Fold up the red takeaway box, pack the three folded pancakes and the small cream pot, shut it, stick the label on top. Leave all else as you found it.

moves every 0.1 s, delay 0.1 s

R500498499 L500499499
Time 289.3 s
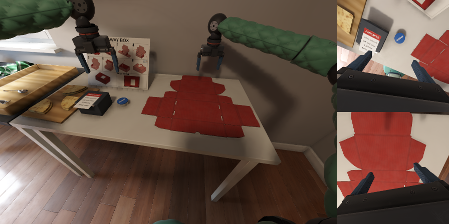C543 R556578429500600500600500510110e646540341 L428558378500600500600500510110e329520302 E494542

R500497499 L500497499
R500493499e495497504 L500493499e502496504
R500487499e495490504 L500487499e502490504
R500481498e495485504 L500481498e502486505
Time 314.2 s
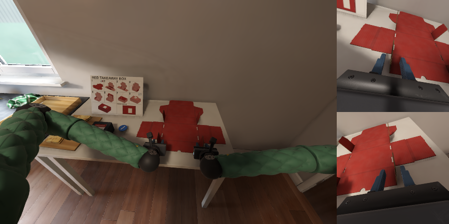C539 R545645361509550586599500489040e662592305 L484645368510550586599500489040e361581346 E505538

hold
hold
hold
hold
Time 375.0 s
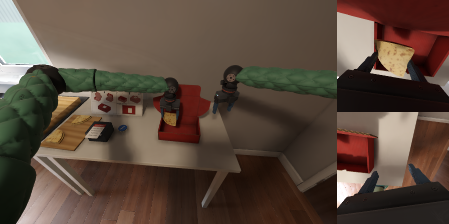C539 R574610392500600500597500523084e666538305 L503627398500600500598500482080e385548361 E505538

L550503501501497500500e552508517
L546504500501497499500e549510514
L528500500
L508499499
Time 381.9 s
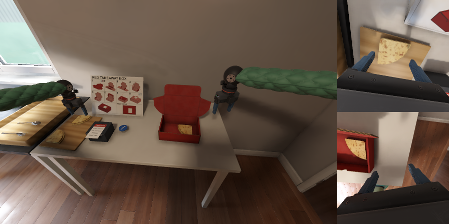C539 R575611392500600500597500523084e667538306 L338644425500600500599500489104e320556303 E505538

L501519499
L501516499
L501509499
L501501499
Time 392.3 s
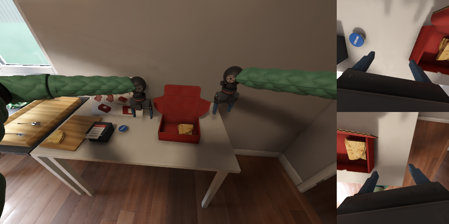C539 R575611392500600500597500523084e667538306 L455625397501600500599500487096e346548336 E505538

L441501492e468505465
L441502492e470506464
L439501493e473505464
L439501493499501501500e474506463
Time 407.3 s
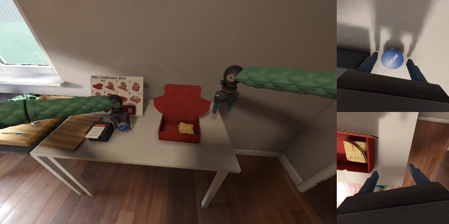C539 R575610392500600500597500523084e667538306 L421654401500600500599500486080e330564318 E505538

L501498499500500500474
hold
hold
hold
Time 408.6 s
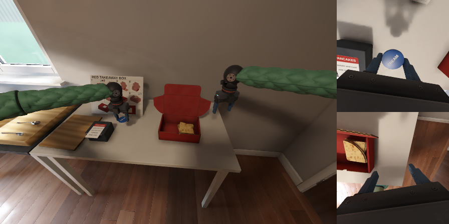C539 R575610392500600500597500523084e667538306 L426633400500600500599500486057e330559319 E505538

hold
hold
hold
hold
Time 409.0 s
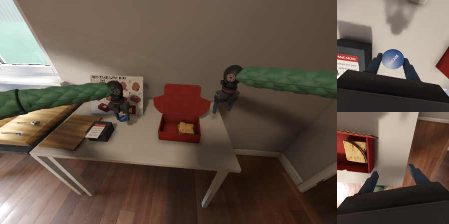C539 R575610392500600500597500523084e667538306 L426632400500600500599500486057e330558319 E505538

hold
hold
L500498499
Le504499505
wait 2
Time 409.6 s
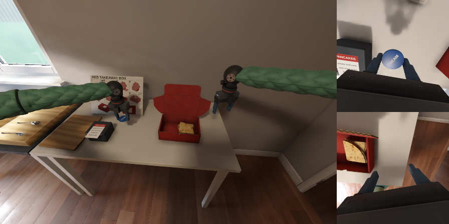C539 R575611392500600500597500523084e667538306 L426633400500600500599500486057e330558319 E505538

L527493497500503500500
L553485496501506500500e529499535
L565483496501506501500e538496543
L563484497500505501500e539498541
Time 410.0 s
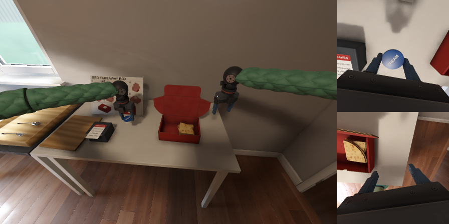C539 R575611392500600500597500523084e667539306 L437631400501600500598499482057e336558326 E505538

L560487497500504500500e541499539
L560491497e543500538
L557496499500500499500e545503536
L556500501500498499500e546504534
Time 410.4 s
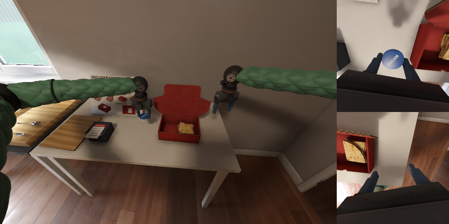C539 R574610392500600500597500523084e666538306 L463626398499600500597501477057e352556341 E505538

L555503501500496500500
L554504501500495500500
L552504502500495499500
L549505502500495499500e546508523
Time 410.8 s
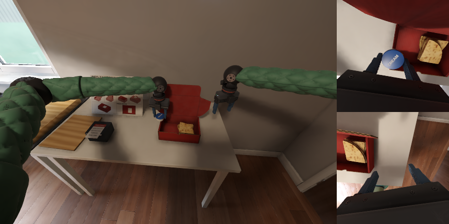C539 R574610392500600500597500523084e666538305 L488627399499600500598501482057e371557354 E505538

L530503500
L508499499501499500500
hold
hold
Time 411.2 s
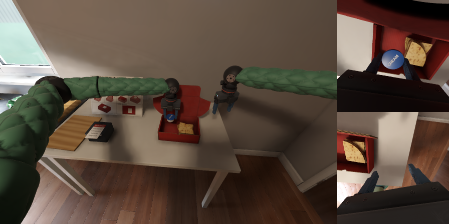C539 R574611391500600500597500523084e665538305 L501629400500600500599500486057e382558360 E505538

hold
hold
L499499500
L498499500
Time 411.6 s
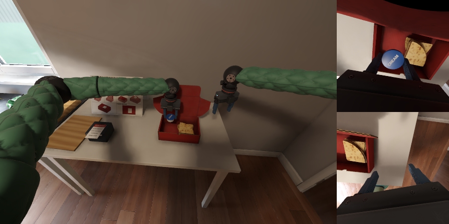C539 R574611392500600500597500523084e666538305 L501629400500600500599500486057e382558360 E505538

hold
hold
hold
hold
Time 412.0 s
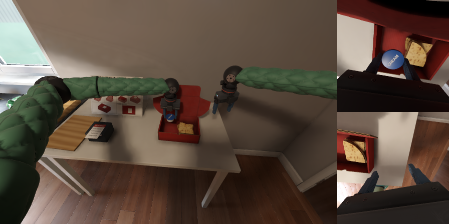C539 R574611392500600500597500523084e666538305 L501629400500600500599500486057e382558360 E505538

L499518499
L500537499
L499545499e509526502
L499541499e507522501
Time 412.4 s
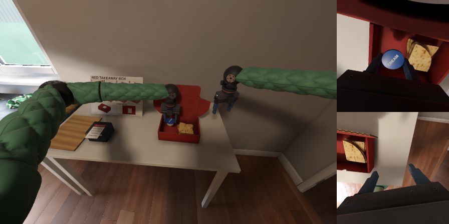C539 R574611392500600500597500523084e666538306 L501640400500600500599500486057e383563360 E505538

L499533498e507519501
L500523499
L500512499
hold
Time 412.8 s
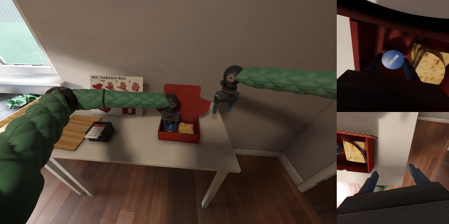C539 R574610391500600500597500523084e666538305 L501653400500600500599500486057e384570360 E505538

hold
hold
R482483504502488505486 L498499499500500500513
R467468508504475511500 L498496499
R468467513505470512500e491501512 L498477499
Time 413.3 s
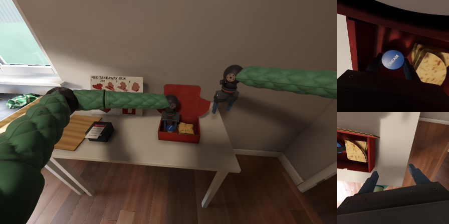C539 R571608392497600501595503530084e665538306 L501653400500600500599500486057e384571360 E505538

R477474518506468511500e491503512 L499455500
R487482522507467511500 L499444500500501499500
R496490524508466510500 L495443500500504499500e496476500
R502495527508467509500 L484446503501512497500e485478494
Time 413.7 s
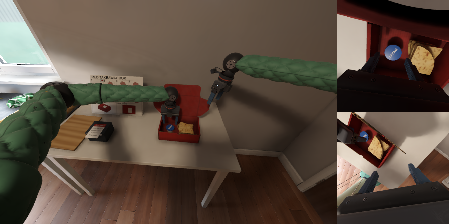C539 R562597400479598503569513571084e664539309 L501638400500600500599500486070e382563360 E505538

R503500526508469507500e493509510 L472448506501520495500e472481487
R496512519506478505500e489519515 L462452508501525494500e466486482
R489525510504488503500e489526515 L459454509501528493500e466491481
R487532503502495501500e490521513 L461456510502531493500e468493480
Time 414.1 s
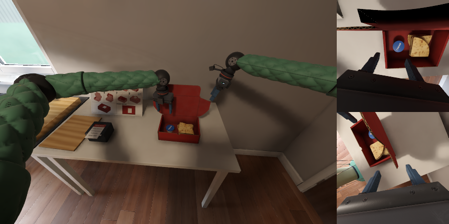C539 R562599411467594501531510595070e661545312 L490616403507600501591494460070e369553353 E505538

R489531500e490517512 L463457513503534492500e475494483
R493519499500500500500e492512510 L473466519504536491500e485501489
L483477525505538490500e494508496
L493489529506538490500e506514506
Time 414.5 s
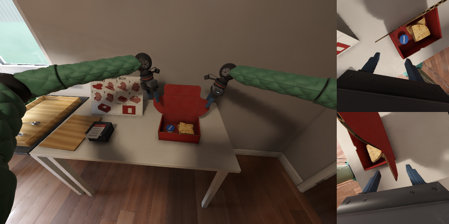C539 R558611412466594501526509596070e660551315 L475598410519598499559487420070e356550345 E505538

L499498531506536490500e512516509
L505512524505529492500
R500498499 L510522515504520494500
L514531504503510497500
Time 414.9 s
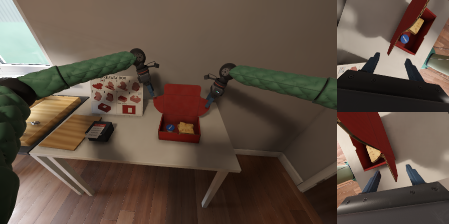C539 R558610412466594501526509596070e660551315 L474597422531595493509489401070e359555346 E505538

L513534498
L508521496
L502506498
L500499499500500499500
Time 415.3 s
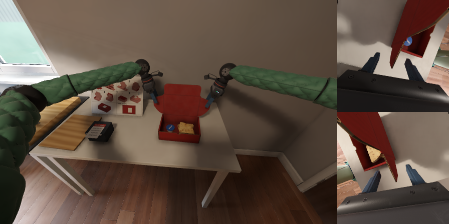C539 R558611412466594501526509596070e660551315 L479610423533594492500491400070e362562348 E505538

hold
hold
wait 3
L500498498
hold
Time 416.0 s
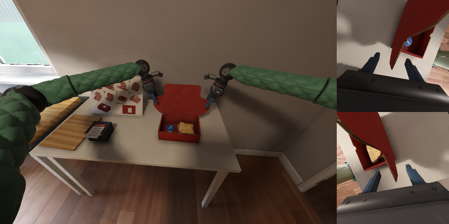C539 R558611412465594501526509596070e660551315 L479610423534594492500491400070e362563348 E505538

L500498499
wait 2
R500498499500500500460 L500498499500500500460
R500498499500500500460 L500498499500500500460
R500498499500500500460 L500499499500500500460
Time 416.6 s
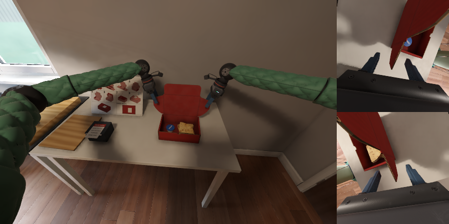C539 R558610412465594501526509596070e660551315 L480610423534594492500491400070e362563348 E505538

R499499499500500500460 L499499499500500500460e506499504
R499499499501500500470 L499499499500500500460e506498504
L500498499501500500470e505502503
R500499498500500500500 L500499498
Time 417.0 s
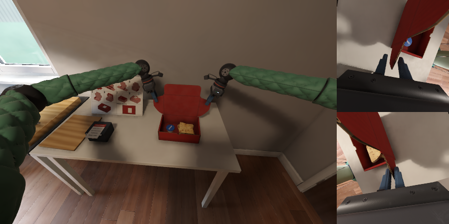C539 R558611412465594501526508596003e660551315 L479611423534594492500491400026e362562348 E505538

hold
R499498497500504499500 L499498497500496500500
R498498493502510499500 L499498492502489501500
R497498490503517498500 L500498489503482501500
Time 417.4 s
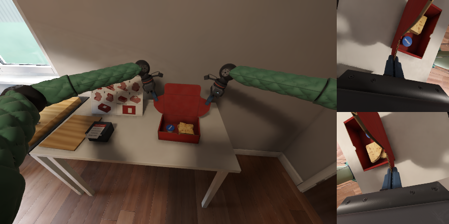C539 R558611412466594502528508596002e660551314 L480611422534594493502492400002e361562347 E505538

R496498489501522498500 L501498488502477502500
R495498490500526498500e498493502 L503498489500473502500
R493498491499530497500e495488505 L504498489500470502500
R491498492498531498500 L505498490499469503500e506492505
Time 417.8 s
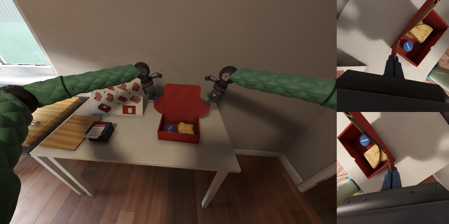C539 R556611408471594515557505582002e663549311 L480611418532594507534495406002e356561345 E505538

R491497494496532497500 L507498493497468503500
R490497495496532497500 L508497494497468503500
R489499495499532497500 L509499492500469503500
R488499492503531497500 L509499489503469502500
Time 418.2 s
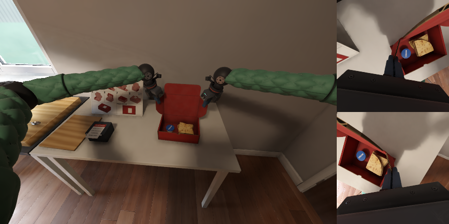C539 R552610406483596523589505546002e660543314 L483610415522596518574495433002e359557346 E505538

R487500489506530497500 L509501487506469500500
R488501488508528498500e486498515 L508502486508472499500e514501510
R489503489510525499500e486500514 L508503486510475498500e513502507
R491504489511520500500 L506504487511480497500
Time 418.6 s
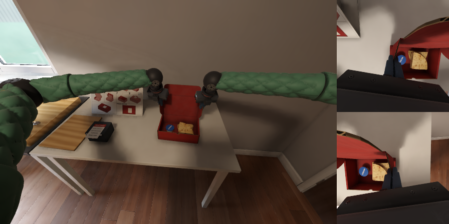C539 R547611402499593536600500502002e656541319 L487611410510593534596500473002e363556349 E505538

R493505489512515500500 L504505487512485497500
R495507487515510499500 L501507486515490497500
R496511483520505498500 L499511483520495497500
R498514481522501498500e501520500 L497513482522500498500
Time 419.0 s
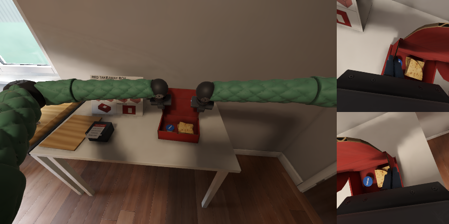C539 R544614397510585552598502478002e653543321 L489614405504585553600498496002e364559350 E505538

R499515482521499497500e500520501 L496514482522501498500
R499517483522498496500e500526502 L496517484522502499500
R500519485522497495500e498530502 L496518487523502500500e499517497
R501521487523497495500e496532503 L496520488523502500500e498529494
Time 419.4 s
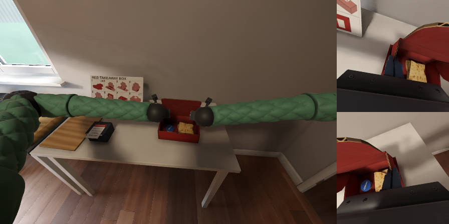C539 R543621390513562577598504480002e654552322 L488620398508562578600496493002e360569347 E505538

R501523488524497494500e493533505 L497521489524503500500e499537492
R500519490519498495500e493529505 L497519491520502500500e501531494
R500509494509499498500e497515502 L498508496
L499500499502500501500
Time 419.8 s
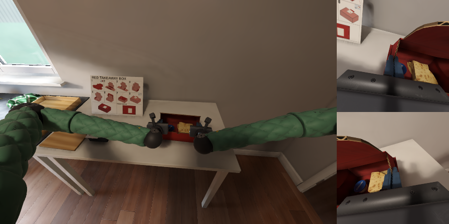C539 R543629386513532594599501486002e652564323 L487629393512533594599498488002e359580344 E505538

hold
hold
hold
L500499500500499500520
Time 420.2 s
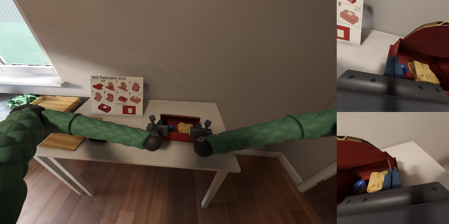C539 R543630386513531594599501486002e652565323 L487630393512531594599499487002e359581343 E505538

hold
hold
hold
hold
hold
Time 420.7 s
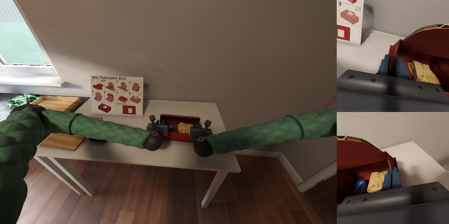C539 R543630386513531594599501486002e652565323 L487630394512531594599499488022e359581344 E505538

L498494487
L494487467499500500500e494498496
L496478457494501502500e493490498
L502469458487504506500e498477503
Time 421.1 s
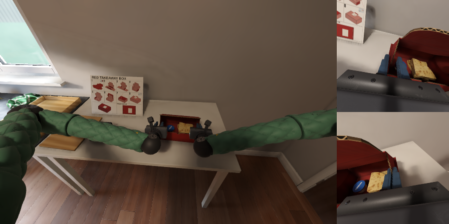C539 R543630386513531594599501486002e652565323 L485626384512533594599499488022e357580342 E505538

L509464465481506510500e504464510
L513461469476507512500e510457514
L519463476474508513500e518454518
L526468487474510513500
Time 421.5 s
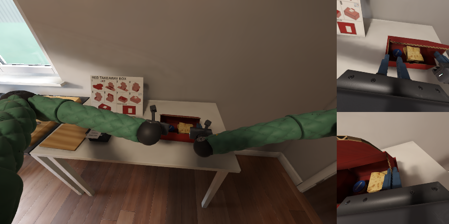C539 R543630386513531594599501486002e652565323 L489611370513561578597509477022e359567346 E505538

L532472498474511513500
L536475505473512513500
L536480510476511511500
L530491515482507507500
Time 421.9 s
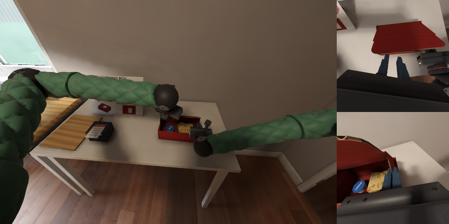C539 R543630386513531594599501486002e652565323 L503600370508588547589515457022e372549355 E505538

L520498514488503504500
L508503508e509501505
L501503502e501501501
Le500504501
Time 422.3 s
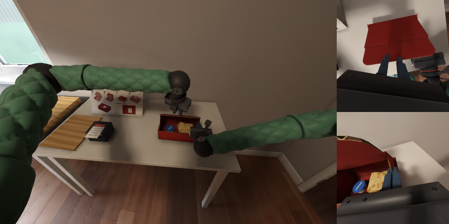C539 R543629385513530594599501486002e652564323 L510600375505594533586513451022e381546360 E505538

hold
L499499499
hold
hold
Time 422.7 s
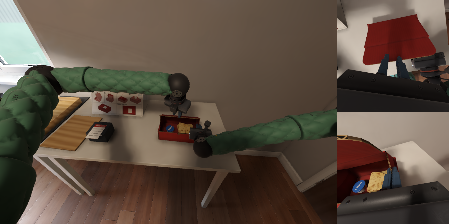C539 R543631386513530594599501486002e652566323 L510602375505594534586513451022e382548360 E505538

hold
L499498499
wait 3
R500499499500500500540
R499499499500500500540
R499499499499500501540
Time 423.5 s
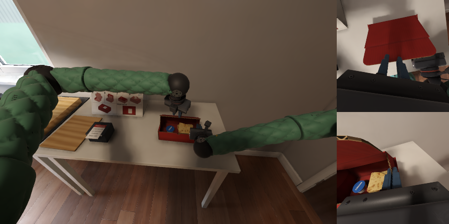C539 R543631385513530594599501486008e652566323 L509602375505594534586513451022e381548360 E505538

R499499499499500501534
R499498499500500500500
R499498499
R500494488
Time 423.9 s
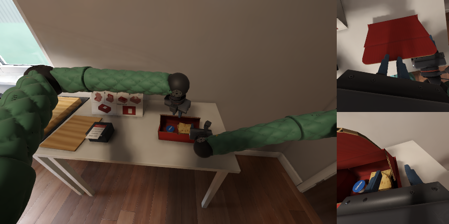C539 R543631385513531594599502486064e652566323 L509602375505594534586513451022e381548360 E505538

R502488468499500500500e508498493
R513484465492501501500e518488483
R528483479481501502500e533472467
R537484495472500502500e539460458
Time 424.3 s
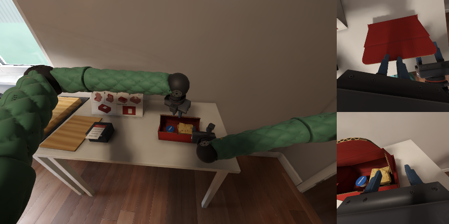C539 R546627376513536592599501486064e656563319 L509602375505594534586513451022e381548359 E505538

R538485505469498502500
R530488514468495501500e521459469
R518490526469491498500e505465490
R508490535470487496500e494482507
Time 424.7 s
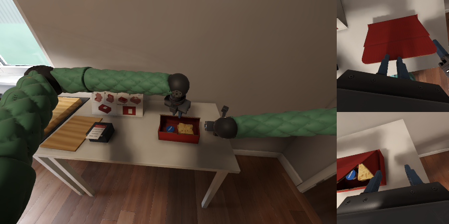C539 R561622378509572569599498489064e670546302 L509602375505594534586513451022e381548360 E505538

R502492541469483496500e483487522
R498494543469480497500e474487533 L499499500
R491494542469477499500
R483497536470474501500
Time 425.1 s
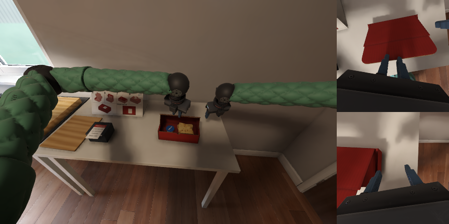C539 R563619395501595531598493517064e664538309 L509602375505594534586513451022e381548360 E505538

R474499531473472503500
R469502526475472506500
R464504524475471508500
R462506521476471510500e434527550
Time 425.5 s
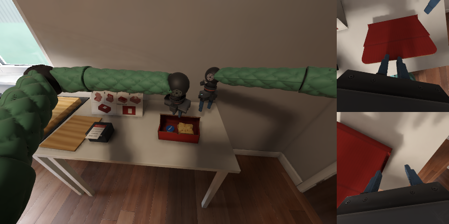C539 R554619410493599487583513554064e645540328 L509602375505594534586513451022e381548359 E505538

R457508516477470513500e428524547
R454509511479471515500e428531541
R452512504481473517500e430538534
R453517499482475519500
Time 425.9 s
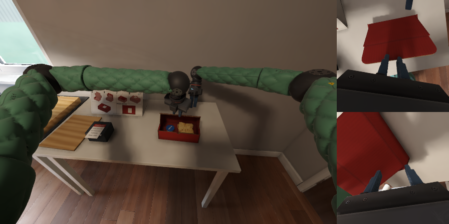C539 R536622418489586450548549573064e619549346 L509601375505594534586513451022e381547359 E505538

R463525495486481516500
R475529492491488511500
R489519494496494505500
R497505497
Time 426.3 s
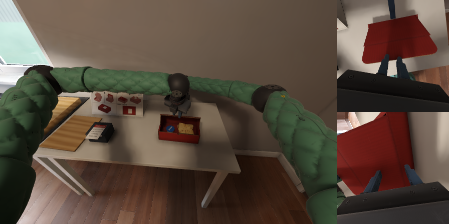C539 R520634416489570429512572569064e599567353 L510602374505594534586513451022e382548359 E505538

hold
hold
R501499499
hold
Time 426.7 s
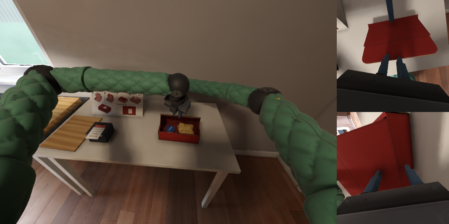C539 R519635416489569429510572568064e597568354 L509602375505594534586513451022e382548359 E505538

R501499499
R502499499
hold
hold
hold
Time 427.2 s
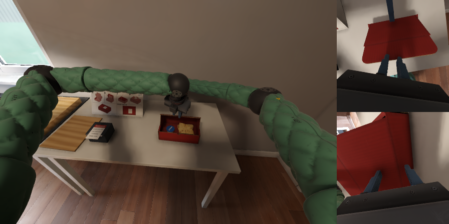C539 R519636416489569429511572568064e597568354 L509602375505594534586513451022e382548359 E505538

R500499494e493503502
R499499490e496502501
R499498488 L502499500499500500500
R499498489
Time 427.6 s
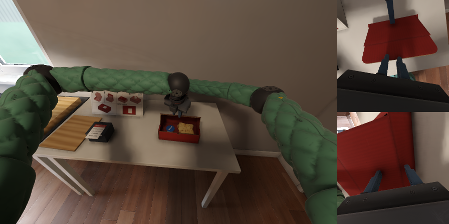C539 R519635414489569429511572568064e599567354 L509602375505594534586513451022e382548359 E505538

R500499493 L502503497501500500500
R501499497 L501507494504500499500
R500499498500499500500 L500514492508500499500
R500499498 L500519491512500499500
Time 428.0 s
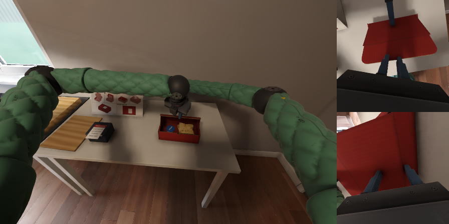C539 R519635412489570429511572569064e601567353 L510604373506593537586514452022e382548359 E505538

L500522492516500498500
L500523495519500497500
Re491505502 L500522499520500497500e502519501
L501523501519500497500e505520501
